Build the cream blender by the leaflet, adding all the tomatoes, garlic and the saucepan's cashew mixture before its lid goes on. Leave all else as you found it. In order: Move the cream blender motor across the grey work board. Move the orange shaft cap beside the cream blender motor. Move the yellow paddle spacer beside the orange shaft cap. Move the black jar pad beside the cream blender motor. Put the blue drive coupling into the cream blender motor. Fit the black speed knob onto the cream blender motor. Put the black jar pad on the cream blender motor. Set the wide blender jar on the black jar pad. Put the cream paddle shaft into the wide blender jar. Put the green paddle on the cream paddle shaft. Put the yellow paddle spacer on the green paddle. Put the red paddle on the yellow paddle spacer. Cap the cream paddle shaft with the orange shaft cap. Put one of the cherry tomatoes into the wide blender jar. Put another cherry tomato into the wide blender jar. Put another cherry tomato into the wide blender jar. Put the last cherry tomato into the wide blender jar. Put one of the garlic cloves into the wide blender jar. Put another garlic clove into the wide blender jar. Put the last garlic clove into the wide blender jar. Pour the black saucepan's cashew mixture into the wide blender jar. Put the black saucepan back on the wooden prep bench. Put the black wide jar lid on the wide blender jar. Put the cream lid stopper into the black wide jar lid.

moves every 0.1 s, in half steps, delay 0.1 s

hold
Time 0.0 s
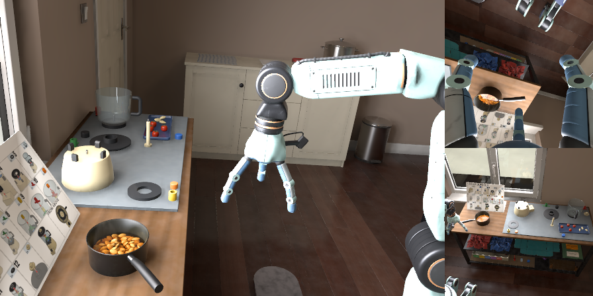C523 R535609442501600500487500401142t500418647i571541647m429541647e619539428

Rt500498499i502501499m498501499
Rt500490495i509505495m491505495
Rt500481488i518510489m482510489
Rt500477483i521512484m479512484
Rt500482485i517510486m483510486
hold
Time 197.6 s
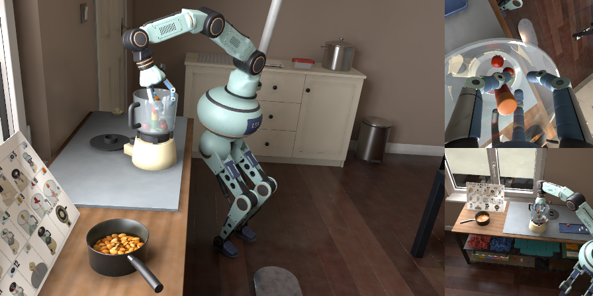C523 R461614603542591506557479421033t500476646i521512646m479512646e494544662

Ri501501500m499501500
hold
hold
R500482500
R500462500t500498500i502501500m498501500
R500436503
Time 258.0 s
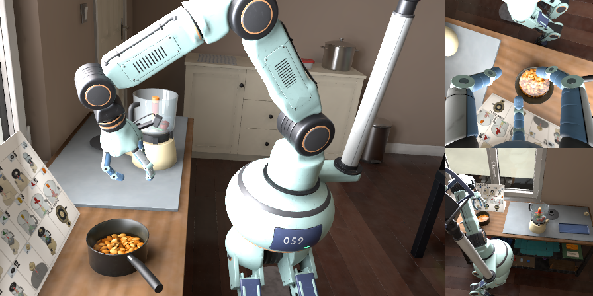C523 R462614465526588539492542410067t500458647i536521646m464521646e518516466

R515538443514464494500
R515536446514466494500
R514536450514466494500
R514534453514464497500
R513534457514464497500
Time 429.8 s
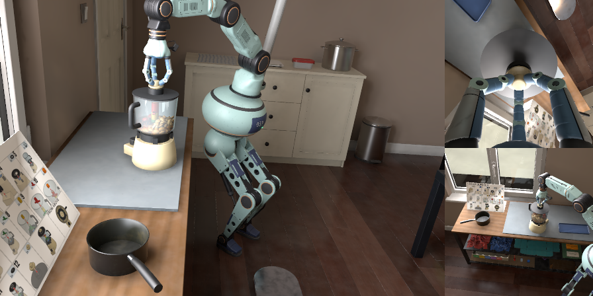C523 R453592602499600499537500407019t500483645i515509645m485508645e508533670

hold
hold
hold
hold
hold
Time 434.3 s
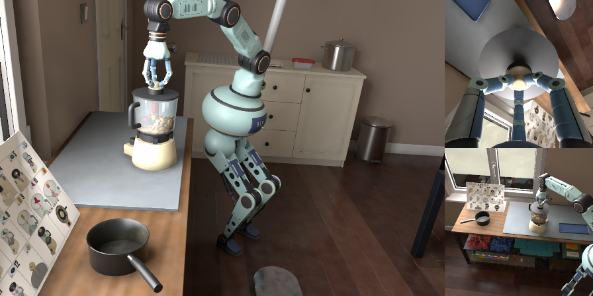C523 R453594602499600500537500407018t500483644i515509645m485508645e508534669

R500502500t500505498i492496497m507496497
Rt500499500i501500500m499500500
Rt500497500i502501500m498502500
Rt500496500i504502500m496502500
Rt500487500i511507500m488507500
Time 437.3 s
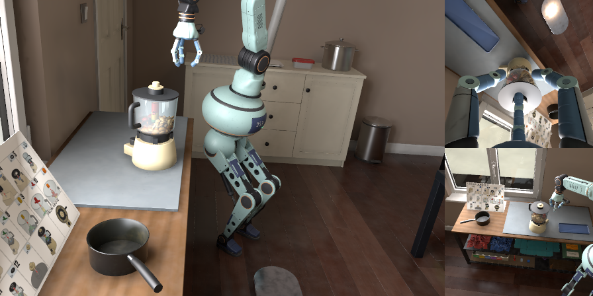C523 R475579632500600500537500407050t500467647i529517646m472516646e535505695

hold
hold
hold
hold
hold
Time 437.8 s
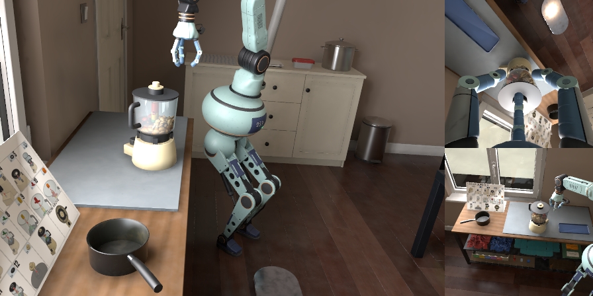C523 R475579632500600500537500407050t500467647i529517646m472516646e535505695

hold
hold
hold
hold
hold
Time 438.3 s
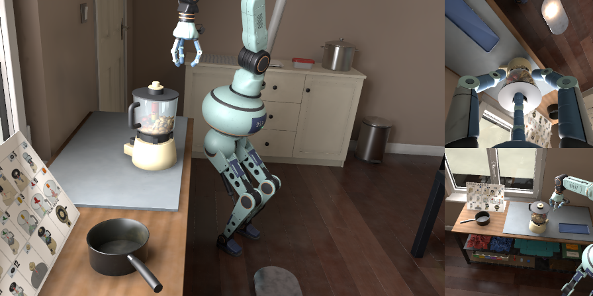C523 R475579632500600500537500407050t500467647i529517646m472516646e535505695

hold
hold
hold
hold
hold
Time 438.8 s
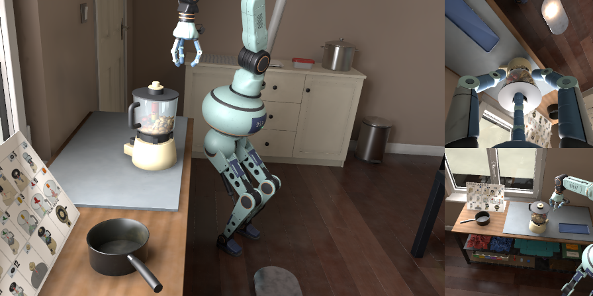C523 R475579632500600500537500407050t500467647i529517646m472516646e535505695

hold
hold
hold
hold
hold
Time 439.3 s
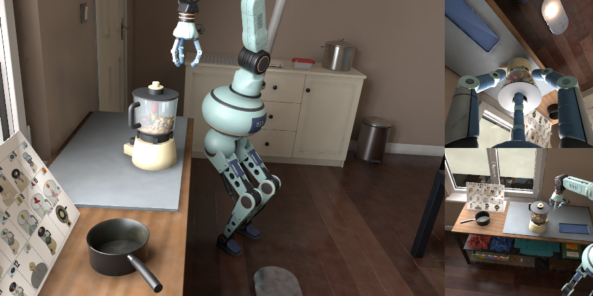C523 R475579632500600500537500407050t500467647i529517646m472516646e535505695

hold
hold
hold
hold
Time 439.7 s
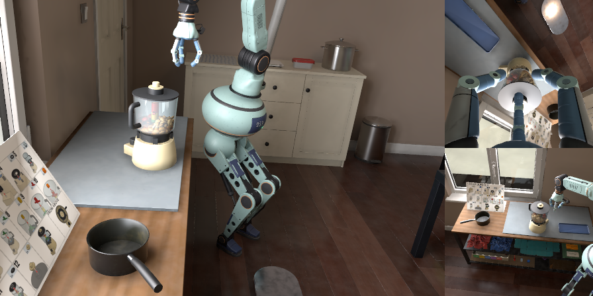C523 R475579632500600500537500407050t500467647i529517646m472516646e535505695

hold
hold
hold
hold
hold
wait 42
done
